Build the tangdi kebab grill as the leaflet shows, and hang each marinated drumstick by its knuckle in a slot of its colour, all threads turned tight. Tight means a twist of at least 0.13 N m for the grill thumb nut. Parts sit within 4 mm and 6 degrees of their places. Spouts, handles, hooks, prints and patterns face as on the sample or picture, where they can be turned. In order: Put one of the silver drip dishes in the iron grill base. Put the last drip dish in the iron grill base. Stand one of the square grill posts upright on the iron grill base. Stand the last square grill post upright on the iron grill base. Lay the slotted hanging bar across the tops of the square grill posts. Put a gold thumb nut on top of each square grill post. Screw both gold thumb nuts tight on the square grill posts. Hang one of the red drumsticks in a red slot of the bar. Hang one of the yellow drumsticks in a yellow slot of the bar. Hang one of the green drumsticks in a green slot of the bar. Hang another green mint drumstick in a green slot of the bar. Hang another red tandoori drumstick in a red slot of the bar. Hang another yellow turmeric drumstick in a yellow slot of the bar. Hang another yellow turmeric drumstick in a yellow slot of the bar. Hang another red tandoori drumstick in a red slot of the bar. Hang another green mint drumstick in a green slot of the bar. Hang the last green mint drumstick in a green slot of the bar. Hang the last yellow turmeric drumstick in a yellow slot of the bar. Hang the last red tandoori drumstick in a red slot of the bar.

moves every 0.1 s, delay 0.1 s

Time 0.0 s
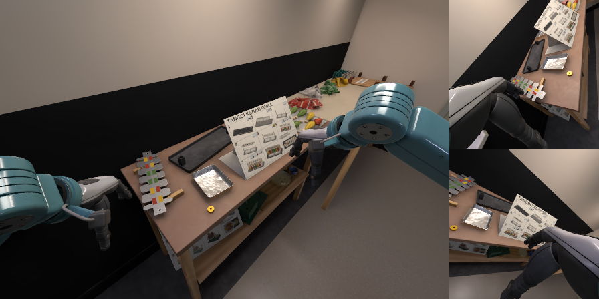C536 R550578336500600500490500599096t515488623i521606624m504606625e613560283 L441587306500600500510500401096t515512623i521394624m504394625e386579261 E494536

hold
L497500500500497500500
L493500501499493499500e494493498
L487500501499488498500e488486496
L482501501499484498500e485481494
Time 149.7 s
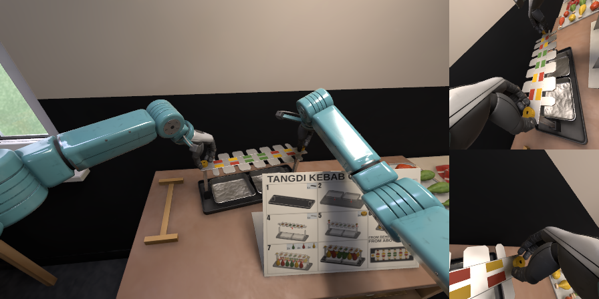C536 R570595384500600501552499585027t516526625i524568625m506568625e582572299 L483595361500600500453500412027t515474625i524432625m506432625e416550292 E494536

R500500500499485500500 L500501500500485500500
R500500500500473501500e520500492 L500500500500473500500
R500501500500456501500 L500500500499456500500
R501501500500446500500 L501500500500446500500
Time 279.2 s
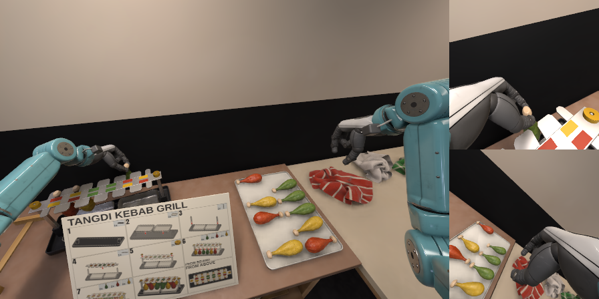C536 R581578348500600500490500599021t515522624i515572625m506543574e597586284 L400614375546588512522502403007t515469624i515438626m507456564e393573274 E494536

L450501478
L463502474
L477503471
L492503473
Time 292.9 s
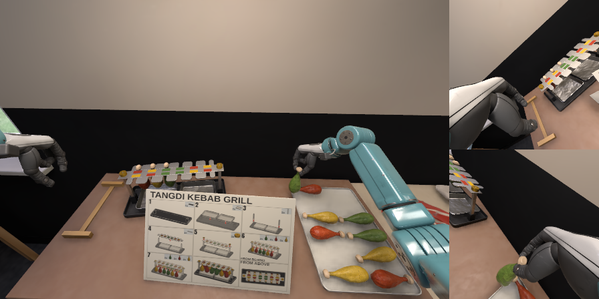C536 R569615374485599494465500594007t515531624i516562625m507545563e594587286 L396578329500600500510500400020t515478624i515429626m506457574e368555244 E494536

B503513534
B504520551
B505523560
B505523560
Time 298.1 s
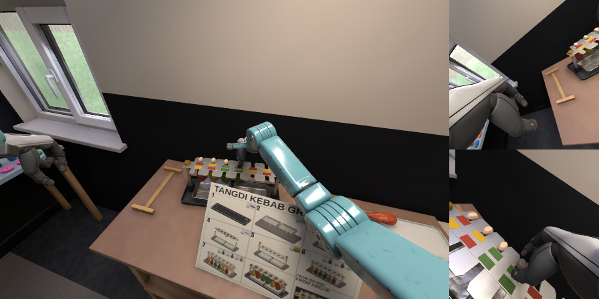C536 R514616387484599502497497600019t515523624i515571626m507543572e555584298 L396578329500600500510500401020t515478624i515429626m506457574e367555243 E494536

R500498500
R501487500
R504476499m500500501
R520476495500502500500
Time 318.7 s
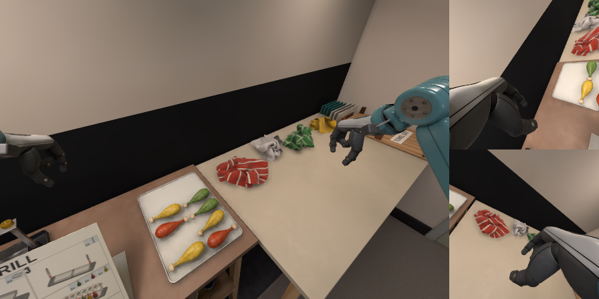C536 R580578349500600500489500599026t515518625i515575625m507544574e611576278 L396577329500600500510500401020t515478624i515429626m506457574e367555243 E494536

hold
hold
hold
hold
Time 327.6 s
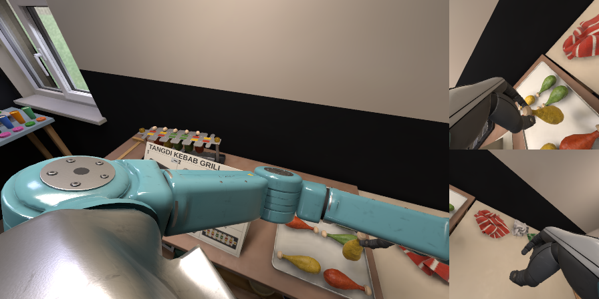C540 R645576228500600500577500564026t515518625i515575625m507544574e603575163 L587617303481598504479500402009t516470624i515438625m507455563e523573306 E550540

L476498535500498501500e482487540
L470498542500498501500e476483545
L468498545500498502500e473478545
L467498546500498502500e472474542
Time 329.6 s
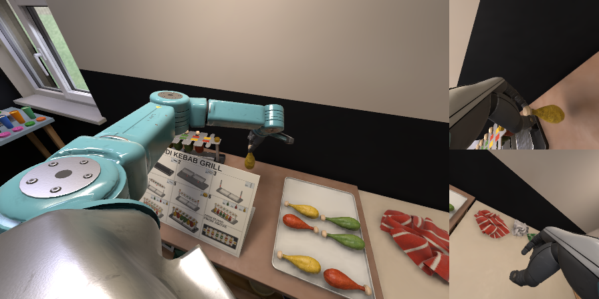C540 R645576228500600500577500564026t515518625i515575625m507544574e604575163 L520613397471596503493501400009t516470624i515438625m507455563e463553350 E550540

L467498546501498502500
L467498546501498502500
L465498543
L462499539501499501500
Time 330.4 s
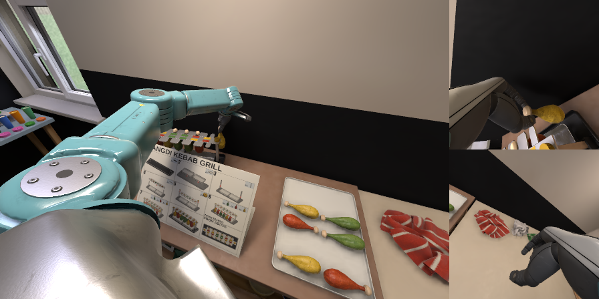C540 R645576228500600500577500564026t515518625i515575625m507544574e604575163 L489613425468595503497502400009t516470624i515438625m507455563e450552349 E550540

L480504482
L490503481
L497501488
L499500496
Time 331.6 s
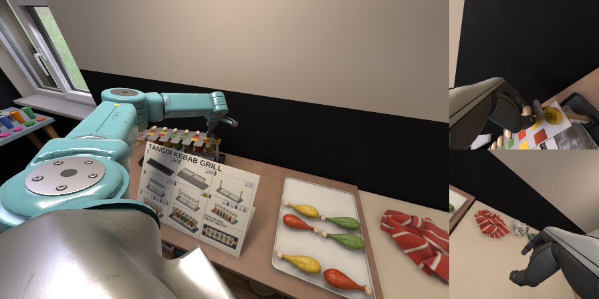C540 R645576228500600500577500564026t515518625i515575625m507544574e604575163 L481615418468595503497502400009t516470624i515438625m507455563e440551347 E550540

Lt500501500i500499500
Lt500501500
Lt500502500i500498500
Lt500503500i500498500
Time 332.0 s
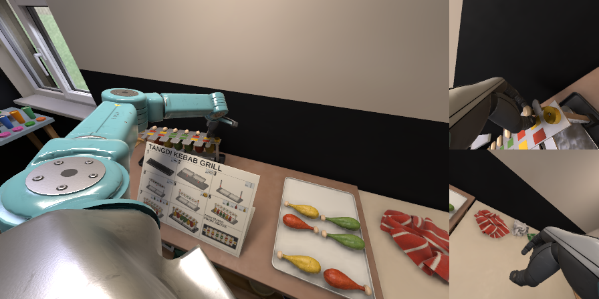C540 R645576228500600500577500564026t515518625i515575625m507544574e604575163 L481615418468595503497502400011t515471624i515436626m507455563e440551347 E550540

Lt500507500i500494500m500500502
Lt500508500i500493500m500499504
Lt500505500i500495500m500501506
Lm500500506
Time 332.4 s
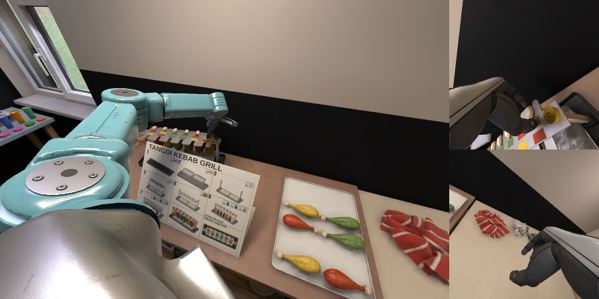C540 R645576228500600500577500564026t515518625i515575625m507544574e604575163 L481615418468595503497502400022t515478624i515429626m507455567e440551347 E550540

L500498500m500501505
L500487499m500501505
L503475497t500499500m500500502
L515472485499501498500m500500502
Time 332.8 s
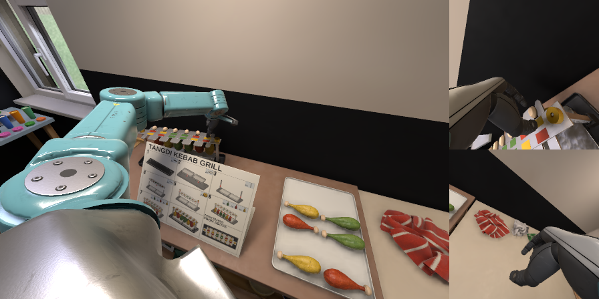C540 R645576228500600500577500564026t515518625i515575625m507544574e604575163 L482610417468595503497502400021t515479624i515429626m507456573e439550347 E550540

L528476472498503496500m500500501
L536481464498503494500
L538484462499503494500e502493501
L539485461498503494500
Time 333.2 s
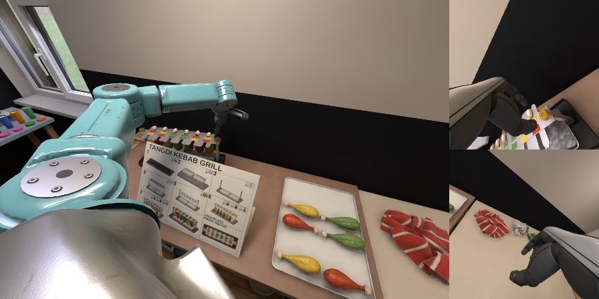C540 R645576228500600500577500564026t515518625i515575625m507544574e604575163 L496601404475597503493501400020t515478624i515429626m507456574e439547347 E550540

L539485460498503494500
L538487459498503494500
L537489459498503494500
L536490457498503493500
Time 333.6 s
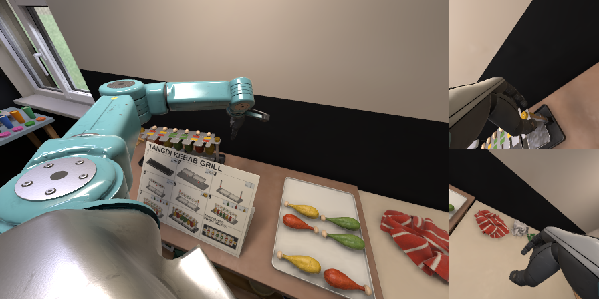C540 R645576228500600500577500564026t515518625i515575625m507544574e604575163 L512596387484599502488500401020t515478624i515429626m507456574e444547348 E550540

L534492455498503493500
L532494453498504493500e517499503
L531496452498504493500
L529498451498504493500
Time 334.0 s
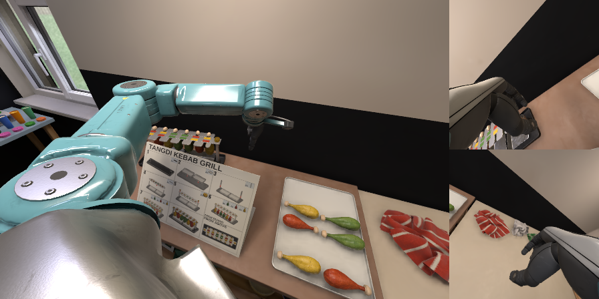C540 R645576228500600500577500564026t515518625i515575625m507544574e604575163 L526593367494600500483499401020t515478624i515429626m507456574e451547350 E550540

L528500451497504493500
L527501451497503494500
L527501450498503494500e530504501
L526505449498504493500
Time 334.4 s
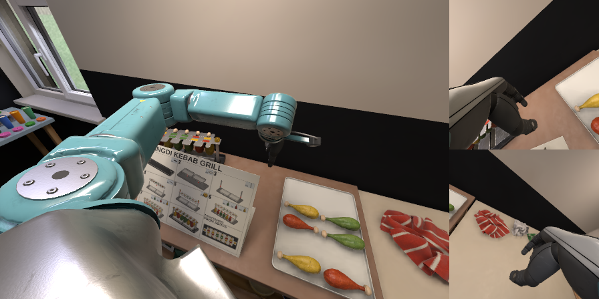C540 R645576228500600500577500564026t515518625i515575625m507544574e604575163 L538593346504600497478498402020t515478624i515429626m507456574e462550350 E550540

L524510450498504492500
L519519452498504492500
L514529455497504492500
L507539461497504492500e511525493
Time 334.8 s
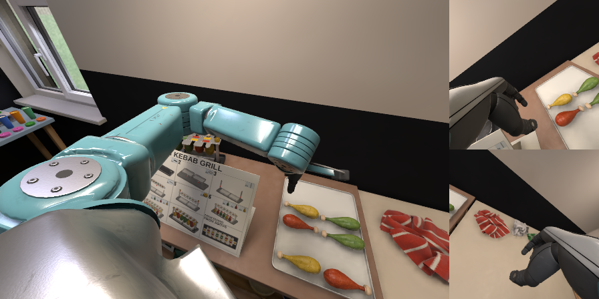C540 R645576228500600500577500564026t515518625i515575625m507544574e604575163 L546601326515599494472498404020t515478624i515429626m507456574e473557348 E550540

L501545467498504492500e503527493
L496550472498504493500e497530492
L494552476498504493500e493531491
L493552478498504493500e491530489
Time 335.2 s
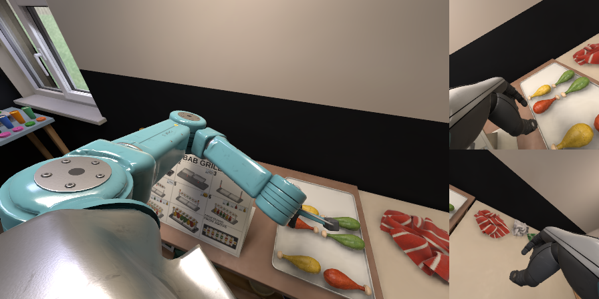C540 R645576228500600500577500564026t515518625i515575625m507544574e604575163 L546621314525596490467499406020t515478624i515429626m507456574e473569345 E550540

L493550479499503494500e492529488
L494541482499503495500e494524489
L496530487499502496500e495517492
L498516494
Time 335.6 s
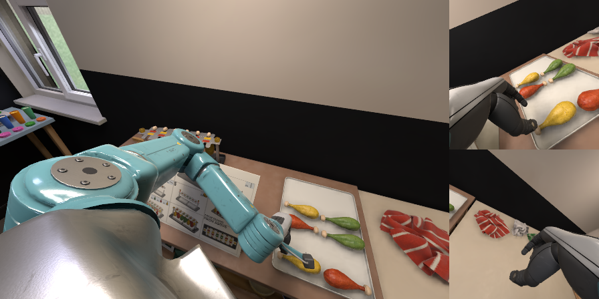C540 R645576228500600500577500564026t515518625i515575625m507544574e604575163 L544638306531594488463500407020t515478624i515429626m507456574e471579340 E550540

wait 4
L500500500
hold
hold
L500510500
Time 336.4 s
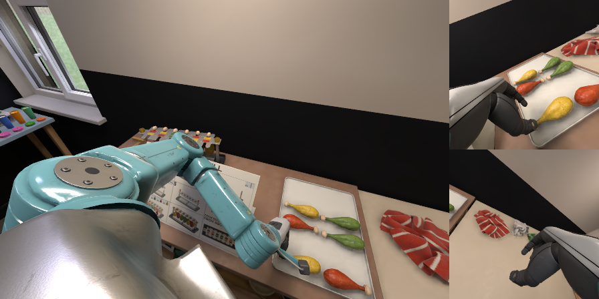C540 R645576228500600500577500564026t515518625i515575625m507544574e604575163 L544639306532594487463500407020t515478624i515429626m507456574e470580340 E550540

L499520500
L499526500
L499527500e500509495
L499525500e501508495
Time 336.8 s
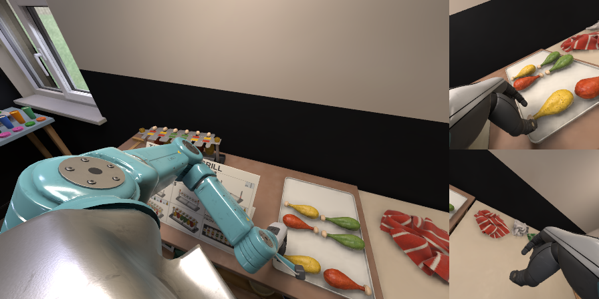C540 R645576228500600500577500564026t515518625i515575625m507544574e604575163 L544649306532594487463500407020t515478624i515429626m507456574e470583338 E550540

L499521500e501507495
L500513500
hold
hold
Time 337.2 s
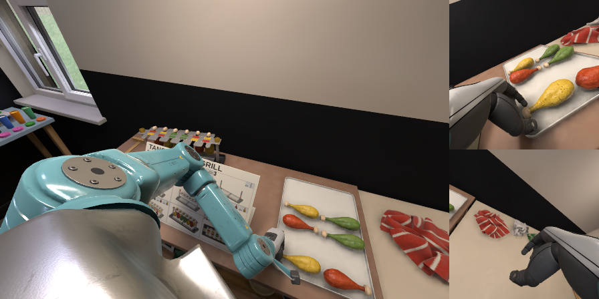C540 R645576228500600500577500564026t515518625i515575625m507544574e604575163 L544655306532594487463500407020t515478624i515429626m507456574e470585336 E550540

Lt500498500i500503500
Lt500495500i500506500
hold
Lt500496500i500506500
Lt500496500i500506500
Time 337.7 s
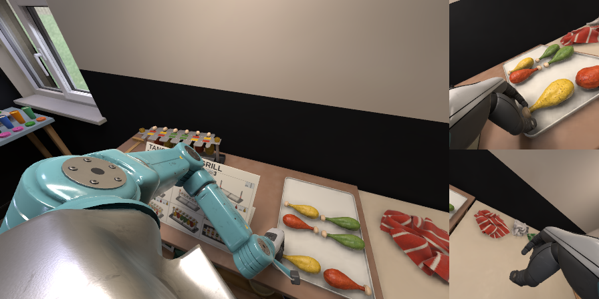C540 R645576228500600500577500564026t515518625i515575625m507544574e604575163 L543655306532594487463500407014t515473624i516434626m507456574e470585336 E550540

Lt500496500i500506500
Lt500496500i501506500
Lt500498499i500504498
Lt500494498i501508497m500500498
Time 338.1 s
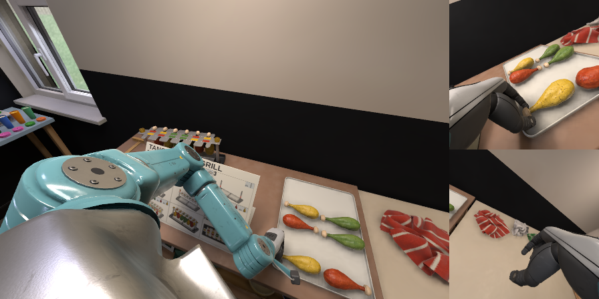C540 R645576228500600500577500564026t515518625i515575625m507544574e604575163 L543655306532594487463500407010t515472625i516438626m507456574e470585336 E550540

Lt500492498i501508497m500500497
L500499500
L502491499502500503500m500500497
L504481499503500508500m500500497
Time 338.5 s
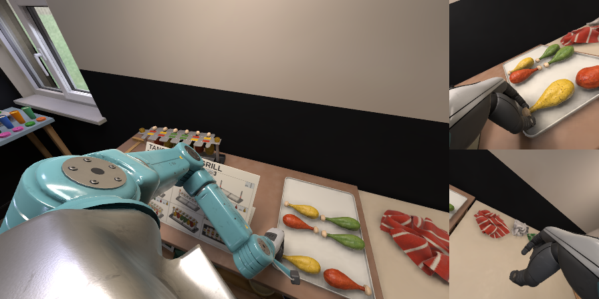C540 R645576228500600500577500564026t515518625i515575625m507544574e604575163 L543655306531594488463500407009t515471624i516439625m507456571e471585336 E550540

L507471497505500512500m500500497
L509464496506500515500t501495499i501505499m500500497e533486501
L511461496507500516500t501496499i501504499m500500497e540484498
L513460495507500517500t501495499i501505499e542484494
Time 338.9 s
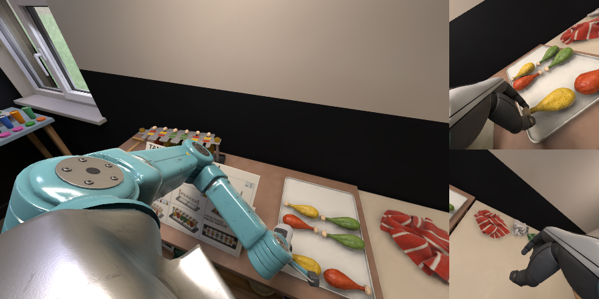C540 R645576228500600500577500564026t515518625i515575625m507544574e604575163 L546642305514599495463500407009t515471624i516439625m507456567e483580336 E550540

L515461494506500517500t501494498i501506498e545481491
L517461493506500517500t501493498i501507498m500500499e548472489
L517462492507500517500t501492498m500500498e551461488
L514463489507500516500e551447485
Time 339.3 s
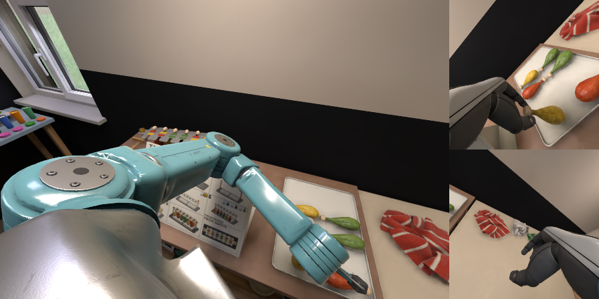C540 R645576228500600500577500564026t515518625i515575625m507544574e604575163 L551626303490599504463500407008t516471624i516440625m507456566e503569332 E550540

L503471476504500511500m500499498e543450482
L493479465502500506500e534461479
L488489466e525476479
L490493475e516485485
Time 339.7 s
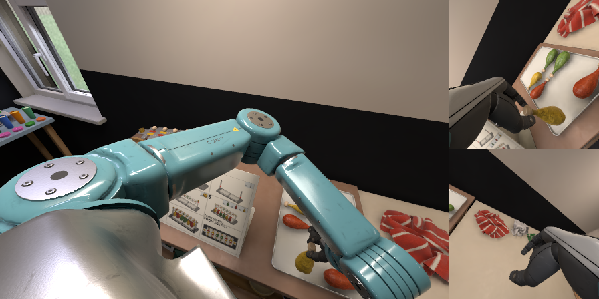C540 R645576228500600500577500564026t515518625i515575625m507544574e604575163 L551615292477597510462501407008t516470624i516439625m507455563e518552324 E550540

L494497487e507493493
hold
L500500499
hold
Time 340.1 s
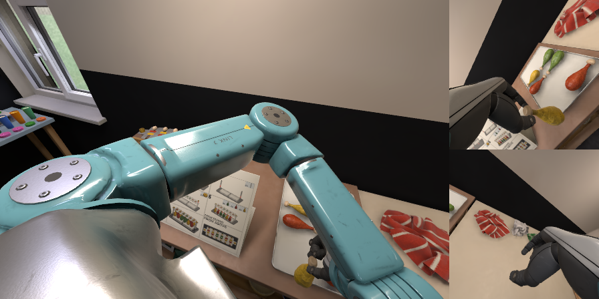C540 R645576228500600500577500564026t515518625i515575625m507544574e604575163 L549614287476597510462501407008t516470624i516439625m507455563e520550322 E550540

hold
hold
L500500501
hold
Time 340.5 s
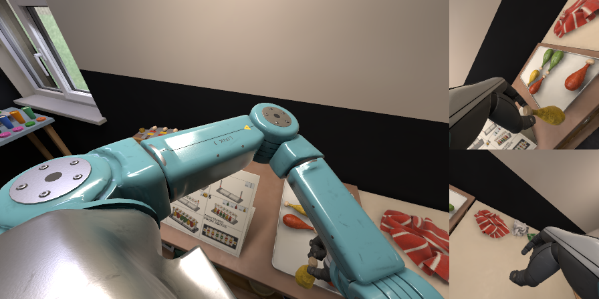C540 R645576228500600500577500564026t515518625i515575625m507544574e604575163 L549614287476597510463500407008t516470624i516439625m507455563e520550322 E550540

hold
hold
B498503504
B493512515
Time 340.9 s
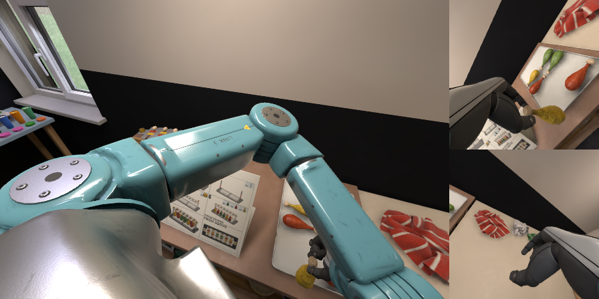C540 R645576228500600500577500564026t515518625i515575625m507544574e603575163 L549614287476597510463500407008t516470624i516439625m507455563e519550322 E550540

B485523531
B477534546
B471543557
B468548564
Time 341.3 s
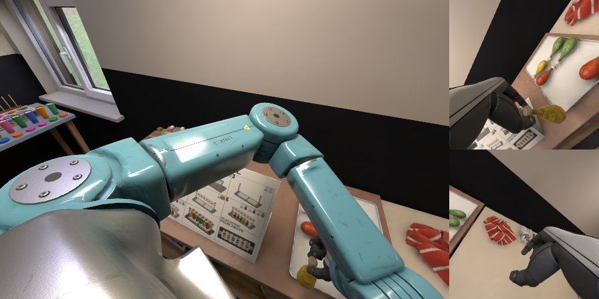C540 R645577228500600500577500564026t515518625i515575625m507544574e602575167 L549614287476597510463500407008t516470624i516439625m507455563e514550324 E550540

B466549567
B467547565
B471543558
B476535548
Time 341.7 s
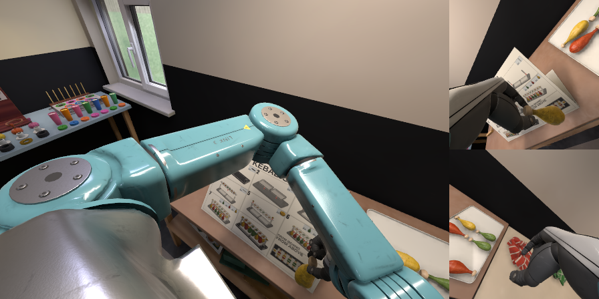C540 R645576228500600499577500564026t515518625i515575625m507544574e603575166 L549614287476597510463500407008t516470624i516439625m507455563e516550323 E550540

B483525535
B491513519
hold
hold
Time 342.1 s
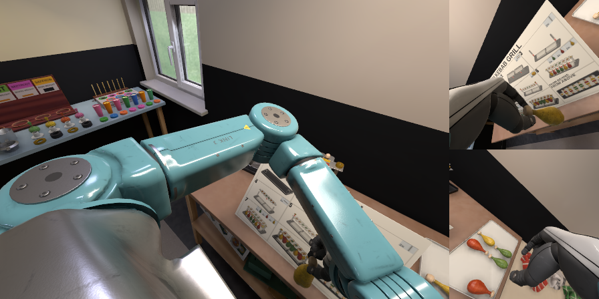C540 R645576228501600499577500564026t515518625i515575625m507544574e604575162 L549614287477597510462500407008t516470624i516439625m507455563e521550322 E550540

L502500499
hold
hold
hold
